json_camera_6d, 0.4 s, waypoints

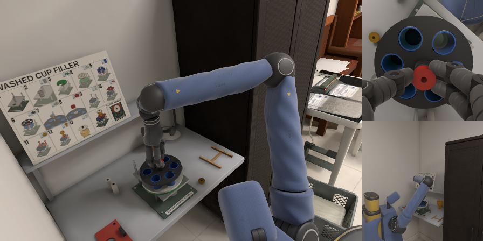R -87 158 979, 10 84 54, -21 55 -81, 20, tips 0 -23 176, 15 18 178, -15 22 178. Base. Camera 838, -10 -84 -54
{"arm": {"position": [-0.087, 0.158, 0.979], "rotation": [0.971, 0.034, -0.235, -0.214, 0.548, -0.808], "gripper": 0.020, "thumb": [0.000, -0.023, 0.176], "index": [0.015, 0.018, 0.178], "middle": [-0.015, 0.022, 0.178]}, "base": [0.000, 0.000, 0.000]}

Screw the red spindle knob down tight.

{"arm": {"position": [-0.088, 0.159, 0.977], "rotation": [0.566, 0.394, -0.724, -0.818, 0.378, -0.434], "gripper": 0.006, "thumb": [0.000, -0.007, 0.170], "index": [0.015, 0.008, 0.174], "middle": [-0.015, 0.009, 0.173]}, "base": [0.000, 0.000, 0.001]}
